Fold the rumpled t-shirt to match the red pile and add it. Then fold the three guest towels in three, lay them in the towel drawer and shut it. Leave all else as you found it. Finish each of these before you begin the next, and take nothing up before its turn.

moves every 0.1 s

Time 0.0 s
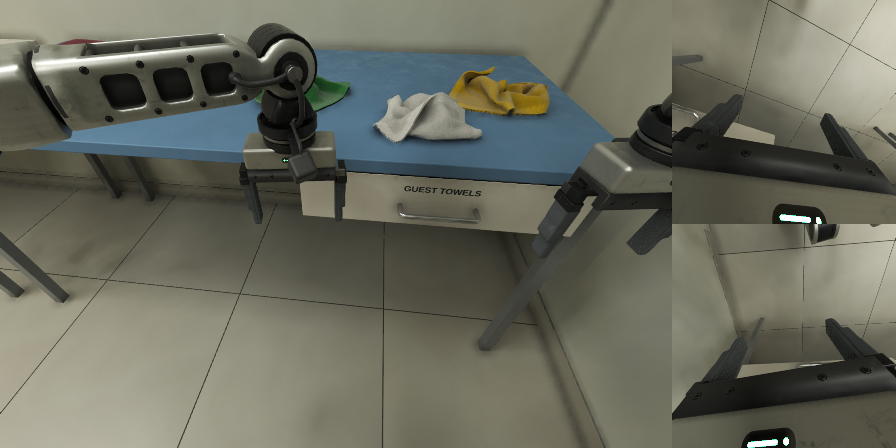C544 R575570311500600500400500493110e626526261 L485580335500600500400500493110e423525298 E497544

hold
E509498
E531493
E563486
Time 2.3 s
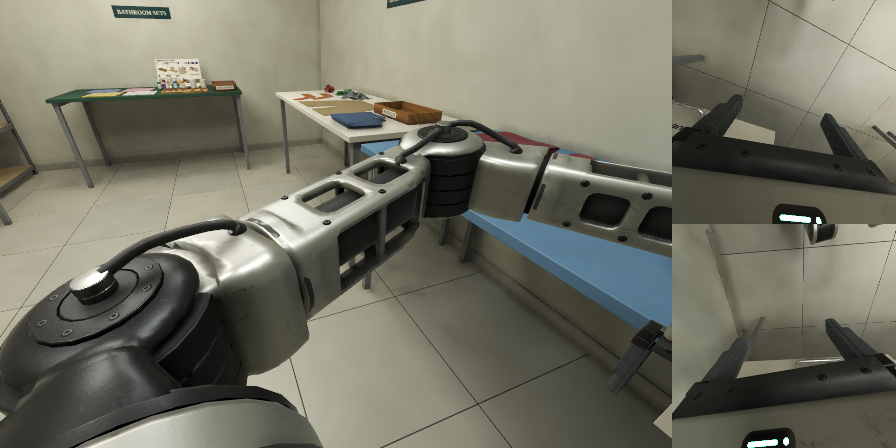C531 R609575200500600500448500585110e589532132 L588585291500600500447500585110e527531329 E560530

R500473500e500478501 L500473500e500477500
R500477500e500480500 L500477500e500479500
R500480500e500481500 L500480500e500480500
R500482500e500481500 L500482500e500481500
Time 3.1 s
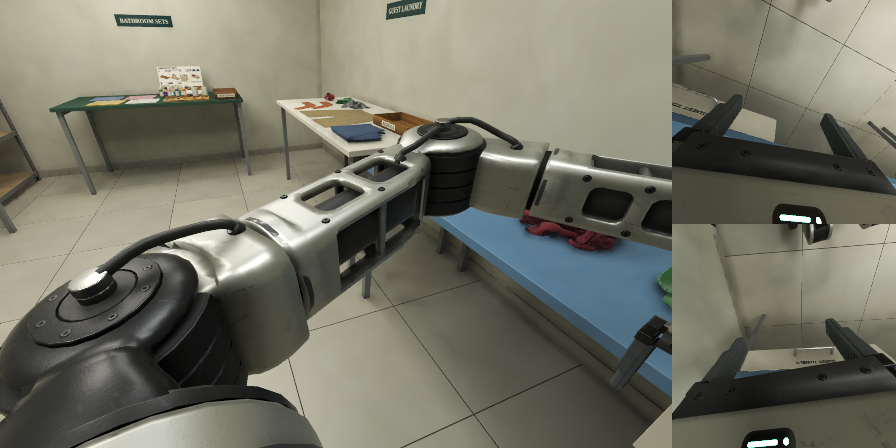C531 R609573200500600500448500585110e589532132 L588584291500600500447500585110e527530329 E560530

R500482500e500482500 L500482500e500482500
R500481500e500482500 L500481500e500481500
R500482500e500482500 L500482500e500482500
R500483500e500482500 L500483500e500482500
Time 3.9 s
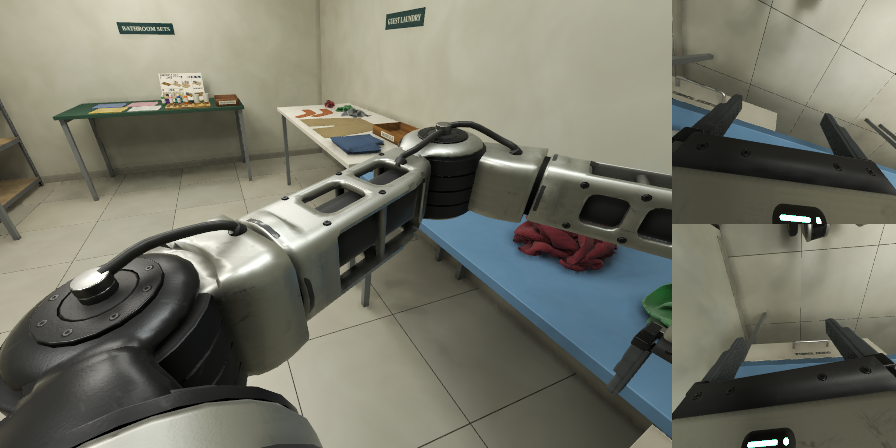C531 R609576200500600500448500585110e589531132 L588586291500600500447500585110e527530329 E560530

hold
hold
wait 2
L500499501
L498498505
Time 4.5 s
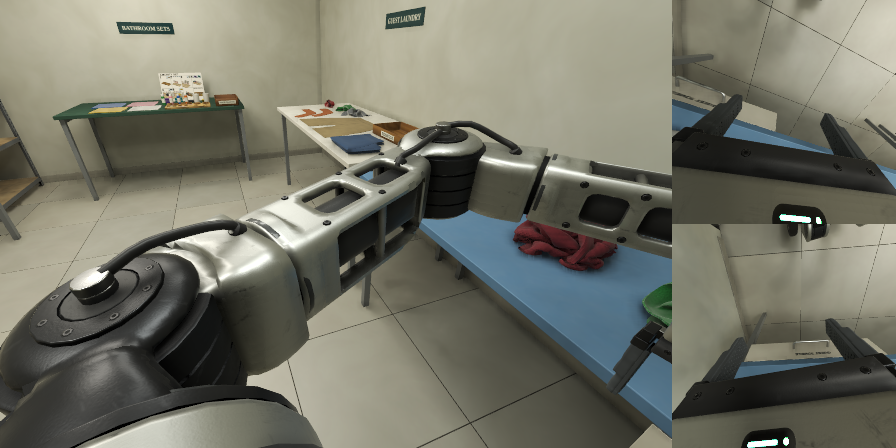C531 R609575200500600500448500585110e589531132 L588586291500600500447500585110e527530329 E560530

L494497511
L489496518
L484494525
L480493530
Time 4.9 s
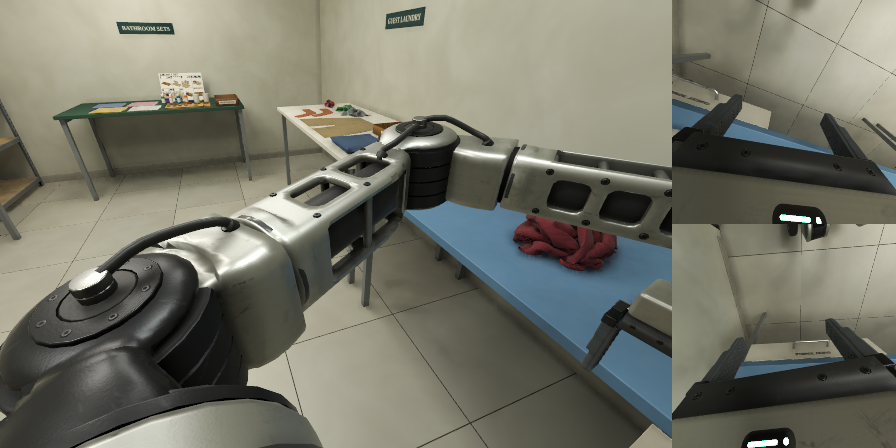C531 R609575200500600500448500585110e589531132 L583584298500600500447500585110e521530334 E560530

L475492534
L470491536501500501500
L466491536
L462492535500500501500
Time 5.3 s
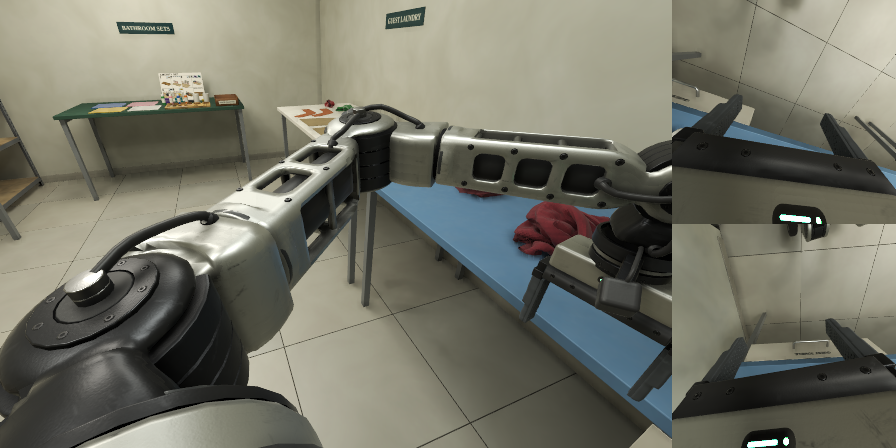C531 R609575200500600500448500585110e589531132 L570580314500600501447499585110e505529343 E560530

L459492534
L457492531
L457493526
L458495521
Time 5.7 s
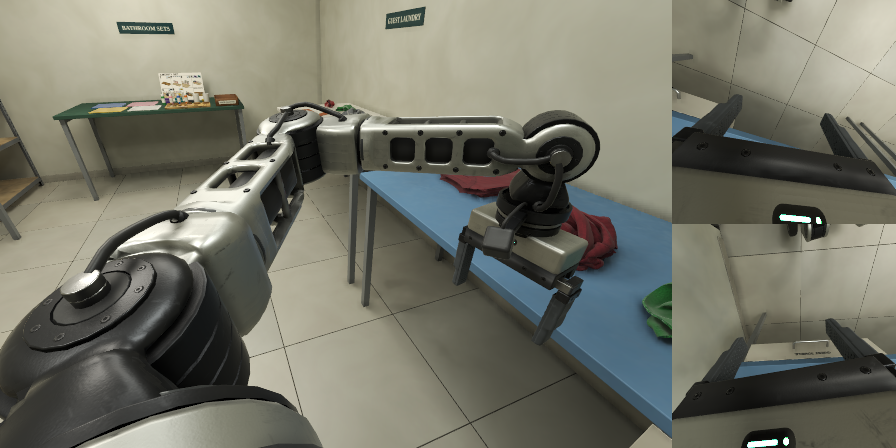C531 R609575200500600500448500585110e589531131 L551577327500600501447499585110e483530349 E560530

L460496517
L463497513500500500500
L467498509
L473499507
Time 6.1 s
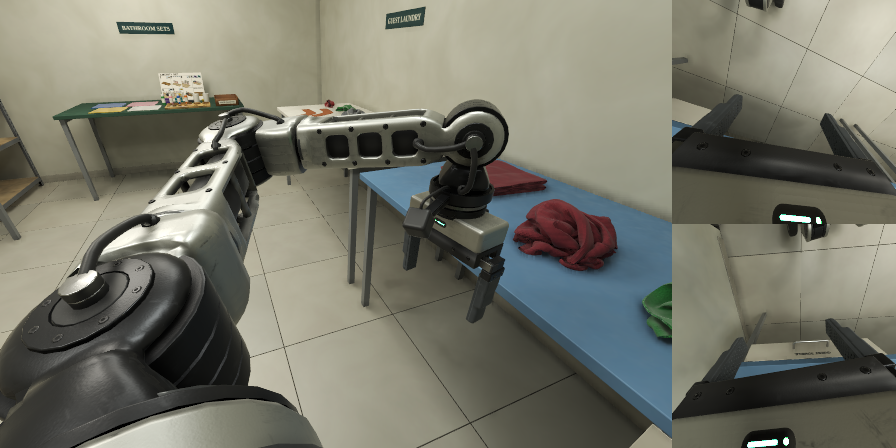C531 R609575200500600500448500585110e589531132 L534575332500600500447500585110e465532349 E560530

L480500505
L486500502
L492500501
L497500500499501500500
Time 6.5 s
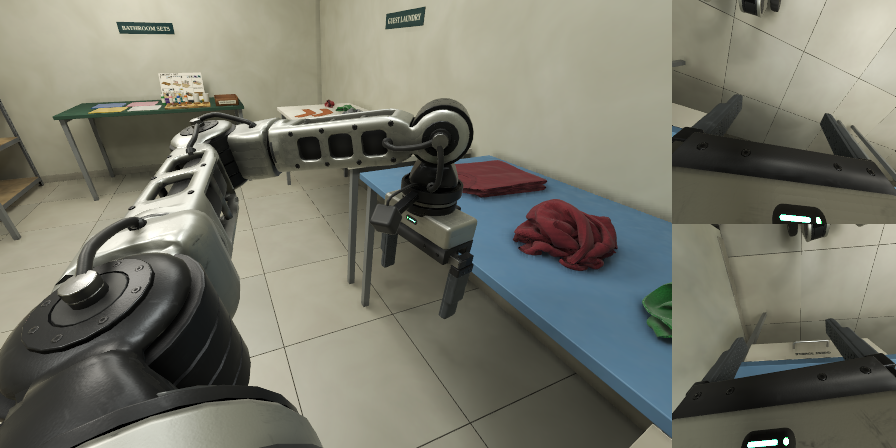C531 R609575200500600500448500585110e589531132 L527575334500600501447500585110e458533348 E560530

L500500500
L501500500500500500500
hold
L500500500 E498501
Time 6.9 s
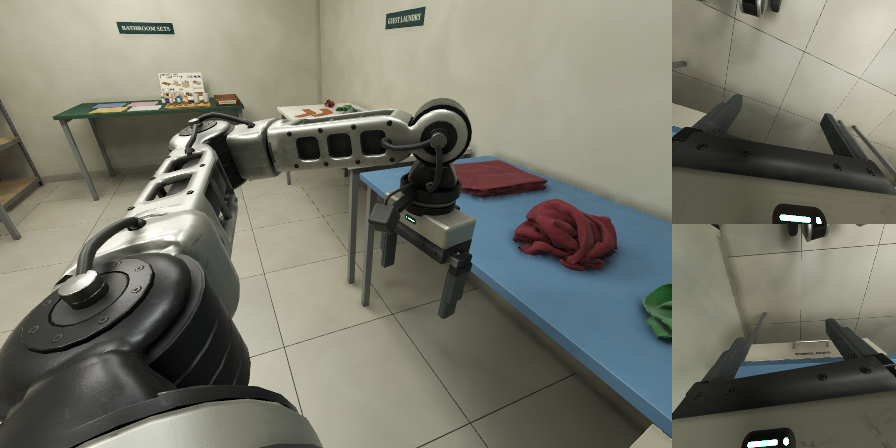C531 R609575200500600500448500585110e589531132 L527575334500600500448500585110e458533348 E560530

E482503
E454508
E420513
E390518
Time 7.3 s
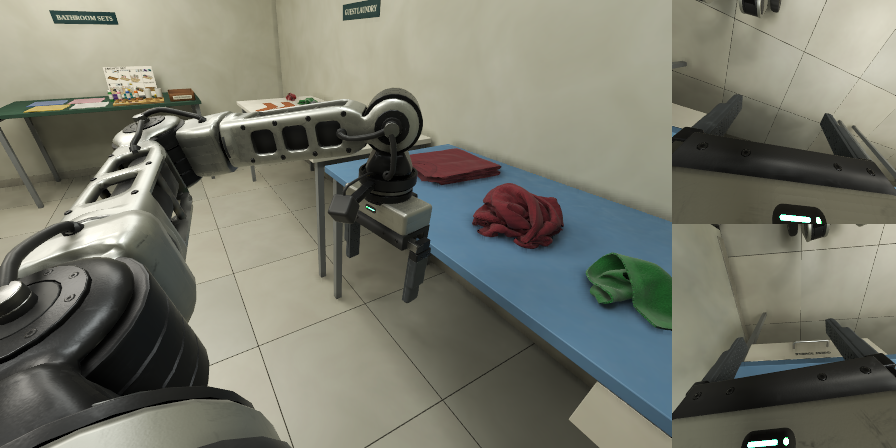C532 R612575218500600500435500576110e603531147 L509575337500600500435500576110e438532339 E550532

E370522
E362523
E368522
E386519
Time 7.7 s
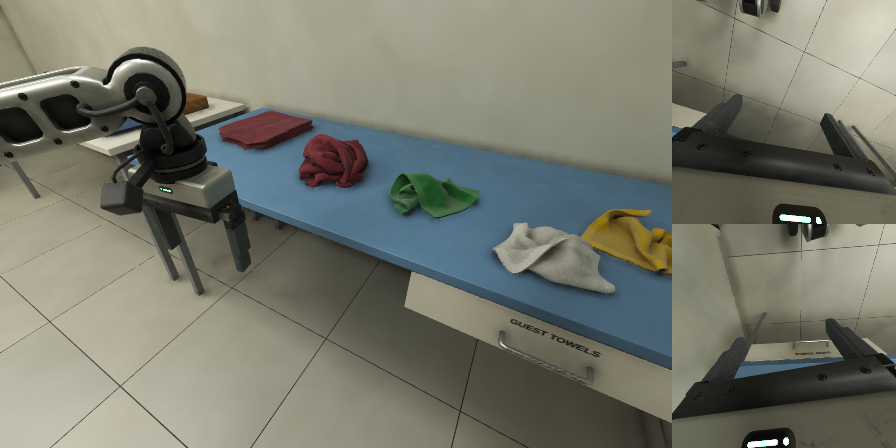C538 R599572281500600500404500527110e630528217 L448573323500600500404500527110e387530286 E517537

E416514
E451508
hold
hold
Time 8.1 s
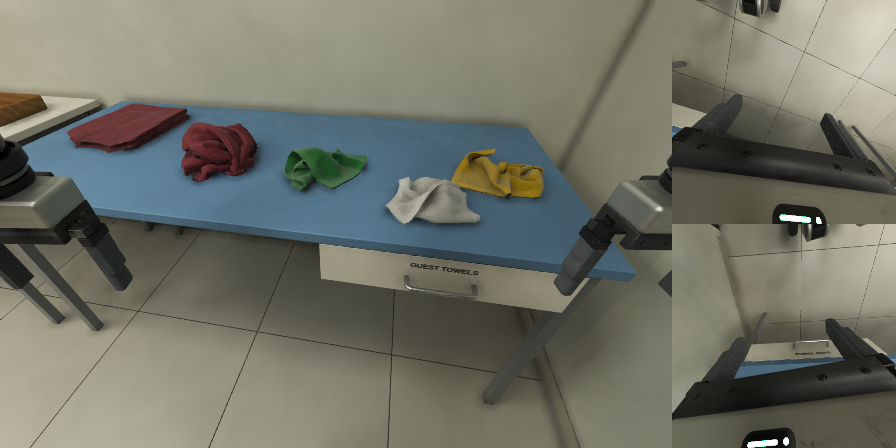C541 R579571306500600500400500499110e628527254 L423571304500600500400500499110e375529252 E500540

hold
hold
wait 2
B500500501
B500500506
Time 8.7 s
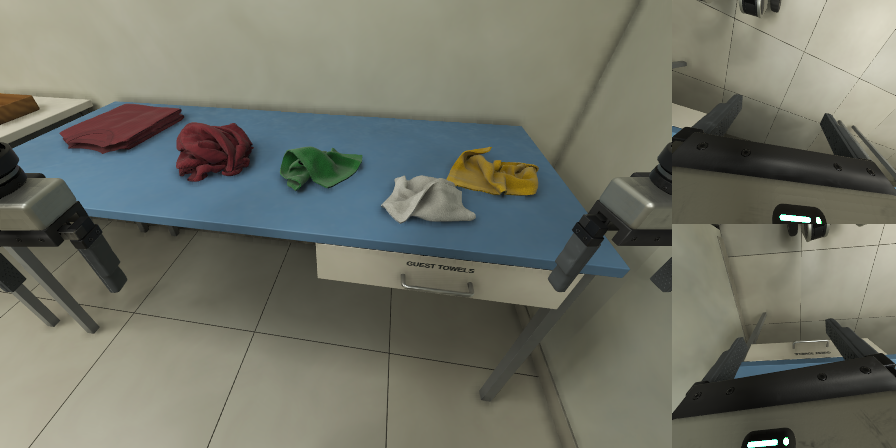C541 R579571307500600500400500498110e628527255 L422571304500600500400500498110e375529251 E500540

B500500515
B500500526
L499500500 B500500535
R499500501 L499500499 B500500544
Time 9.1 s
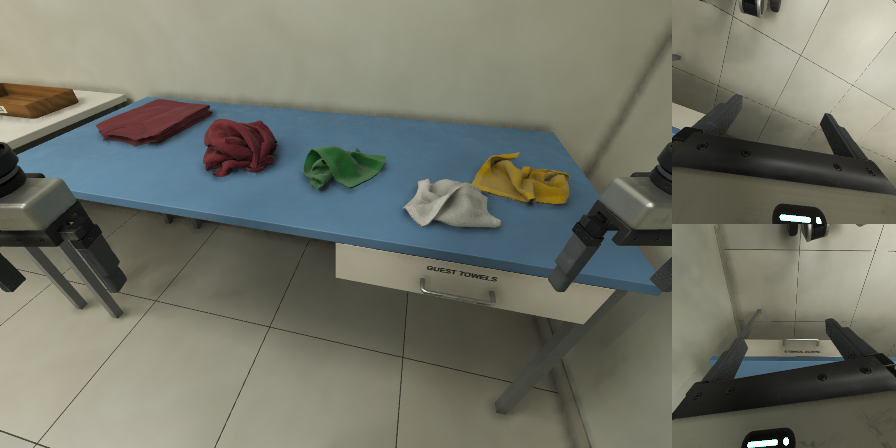C541 R579571307500600500400500498110e628527253 L422571304500600500400500498110e375529253 E500540

B500500552
B500500560
B500500566
B500500571
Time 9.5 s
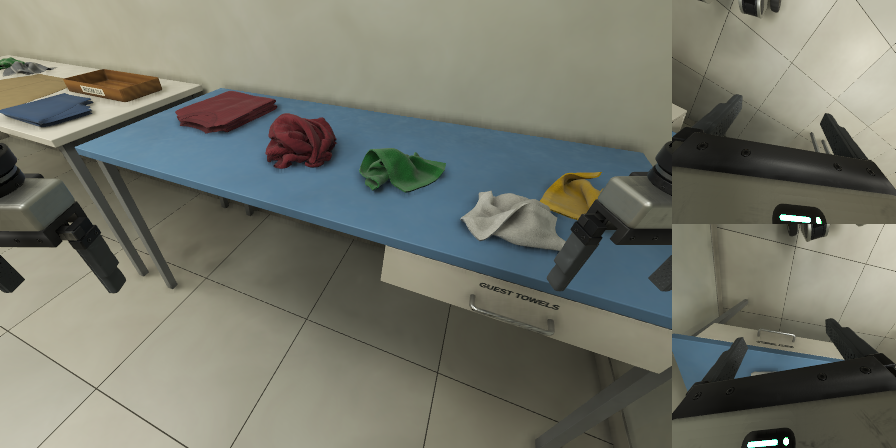C541 R579571307500600500400500498110e629527252 L422571304500600500400500498110e376529254 E500540

B500500574
L499500500 B500500577
B500500578
L500500500500499500500 B500500577
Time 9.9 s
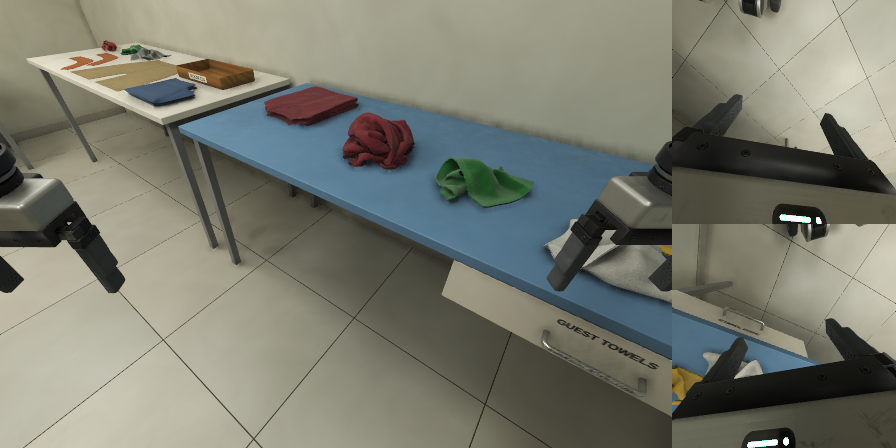C541 R579571307500600500400500498110e629527252 L422571304500600500400500498110e376529254 E500540

B500500575
B500500573
B500500569
B500500563
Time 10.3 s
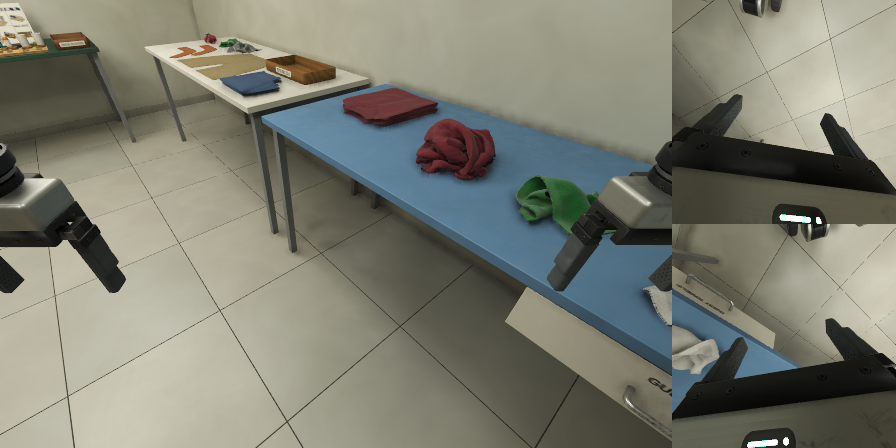C541 R579571307500600500400500498110e629527252 L422571304500600500400500497110e376529253 E500540

B500500556
B500500548
B500500540
B500500531
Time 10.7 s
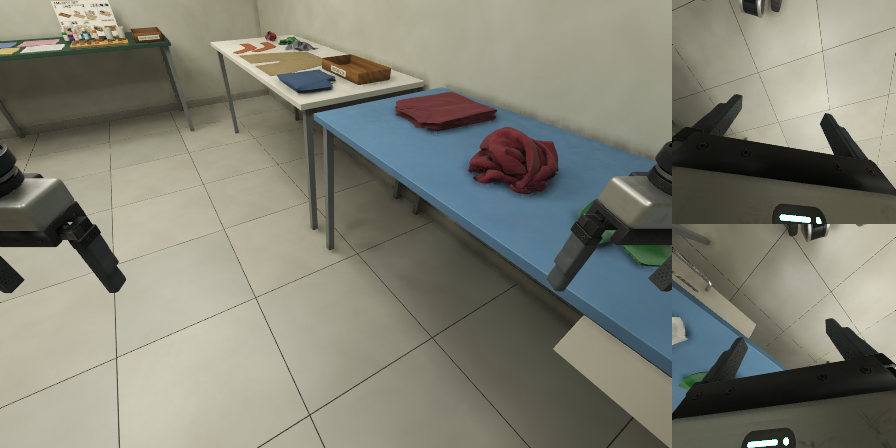C541 R579571307500600500400500498110e628527255 L422571304500600500400500497110e375529250 E500540

B500500521
L501500500 B500500511
R501500499 L501500501 B502500503
L501500501500501500500 B506500500
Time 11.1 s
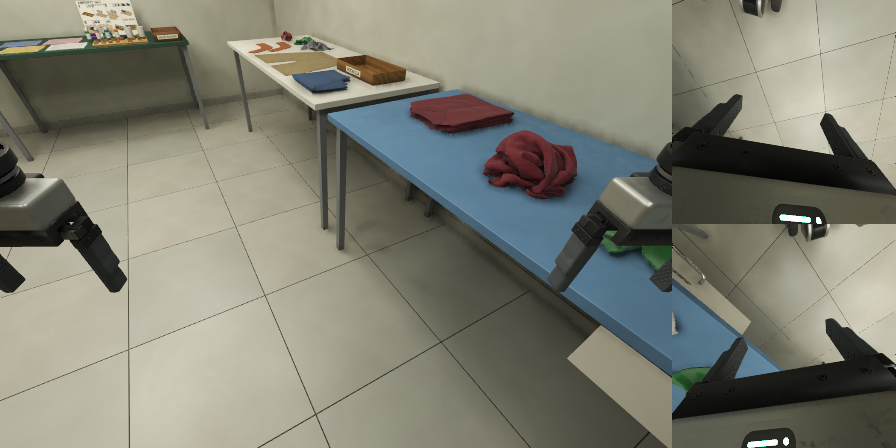C541 R579571307500600500400500498110e628527255 L422571304500600500400500497110e375529250 E500540

B513500500
B520500500
L500500501 B527500500
B534500500
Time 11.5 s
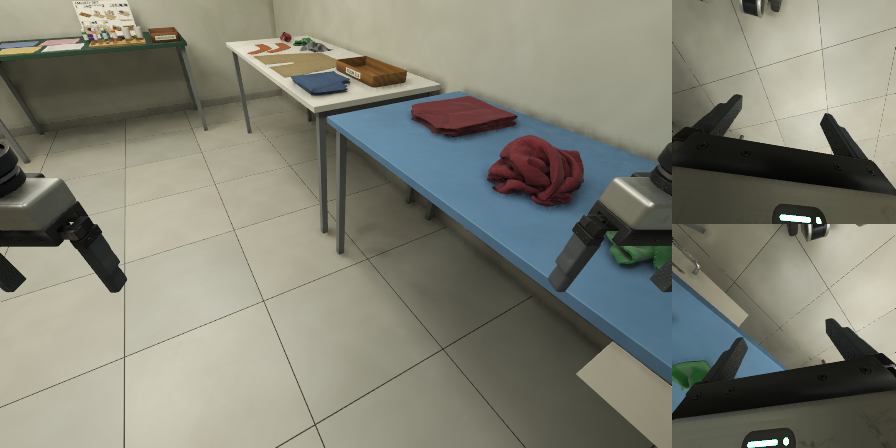C540 R579571307500600500400500498110e628527253 L422571304500600500400500498110e375529249 E500540

B540500501
B545500501
B550500500
B554500500
